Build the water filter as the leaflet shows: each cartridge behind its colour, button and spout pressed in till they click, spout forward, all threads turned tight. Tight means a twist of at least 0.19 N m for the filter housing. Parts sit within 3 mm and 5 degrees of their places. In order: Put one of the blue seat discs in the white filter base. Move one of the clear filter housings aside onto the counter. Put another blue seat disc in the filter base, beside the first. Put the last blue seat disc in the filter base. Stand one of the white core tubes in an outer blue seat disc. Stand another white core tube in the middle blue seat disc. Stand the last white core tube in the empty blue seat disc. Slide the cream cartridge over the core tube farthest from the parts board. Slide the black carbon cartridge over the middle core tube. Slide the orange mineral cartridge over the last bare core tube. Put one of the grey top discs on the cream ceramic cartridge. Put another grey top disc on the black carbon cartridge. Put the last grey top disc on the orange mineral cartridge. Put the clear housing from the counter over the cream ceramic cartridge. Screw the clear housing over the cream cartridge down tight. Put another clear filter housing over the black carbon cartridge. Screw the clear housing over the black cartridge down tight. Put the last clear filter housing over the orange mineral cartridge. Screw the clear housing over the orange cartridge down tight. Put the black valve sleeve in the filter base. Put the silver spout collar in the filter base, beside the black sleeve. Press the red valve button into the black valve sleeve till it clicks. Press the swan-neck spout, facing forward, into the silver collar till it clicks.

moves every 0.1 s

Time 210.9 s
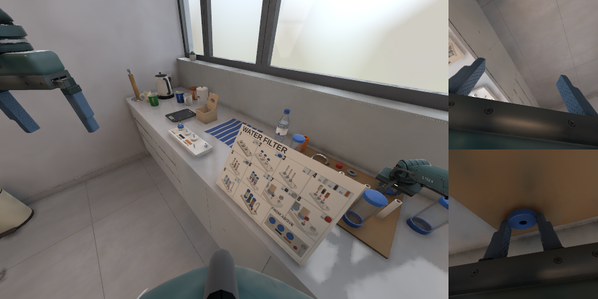C539 R680638353542587527446500584040e620561280 L421542316500600500400500498110e378512260

R497472500
R495461499500501500500
R491451500
R487447501
R483444502500501500500
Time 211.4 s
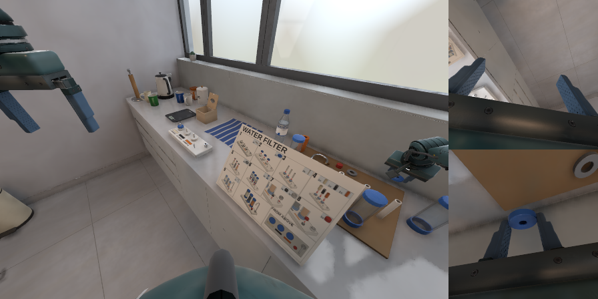C539 R676615353542586527446500584040e627548271 L421542316500600500400500498110e378512260

R481446501500502500500
R482450501
R484457501e503485494
R489469501499501501500e500488498
R493481501
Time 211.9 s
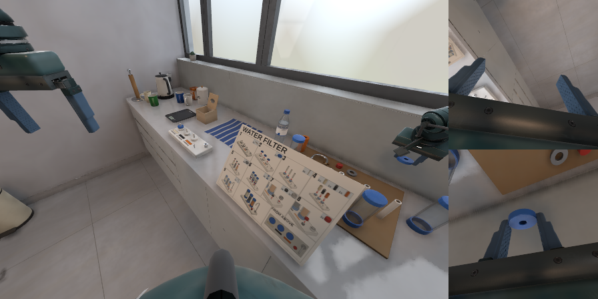C539 R668594354543587526448500585040e630539266 L421542316500600500400500499110e378512260

R497492501500501500500
R499497501
hold
hold
B502502503
B509507512
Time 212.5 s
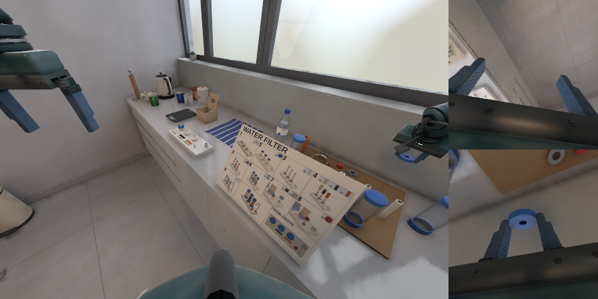C539 R667592354543587526449499586040e630538265 L420541316500600500400500498110e378512260

B518515525
B527523538
B534530549
B538534556
B540536559
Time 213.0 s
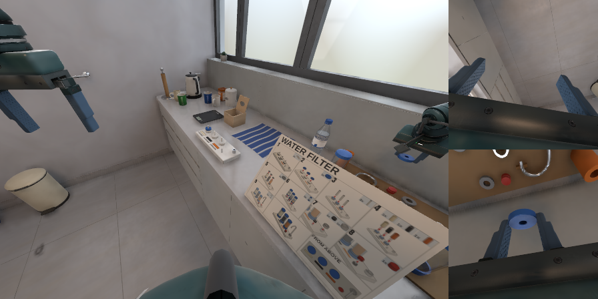C539 R667592354543587526449500586040e632538261 L420542316500600500400500498110e381512260

B540536558
B538534555
B533529548
B526523538
B518515526
